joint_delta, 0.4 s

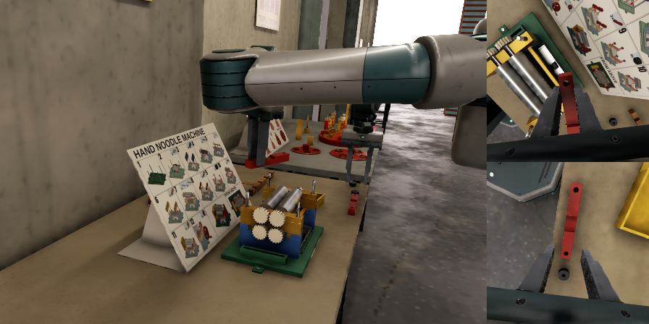R joints 94 49 -120 132 -107 68 158, 434 -239 86, 0 0 -100, 96 29 0, 46. L joints 83 38 -82 109 -94 95 -31, 574 169 206, 0 0 -100, 98 -20 0, 22. Torso joints 759. Base. Camera 8 1020 483, 56 -78 -27, -80 -59 5

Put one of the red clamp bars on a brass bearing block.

R499500500499499500500500 L502637513616530508076478 B500500500
